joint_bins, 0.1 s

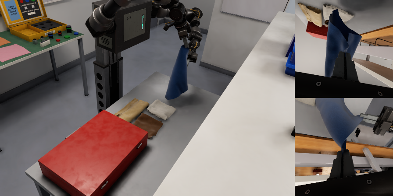R joints 136 8 -115 109 -42 17 -17, 498 24 415, 26 33 -91, -59 80 12, 2. L joints 72 62 -103 121 -8 7 62, 459 149 204, 24 -89 -39, 97 26 0, 2. Torso joints 794. Base. Camera 1027 -1113 941, -45 66 -60, 80 60 7

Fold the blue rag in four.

127 128 130 127 125 129 139 1 130 129 128 129 125 128 129 5 128 128 128 128
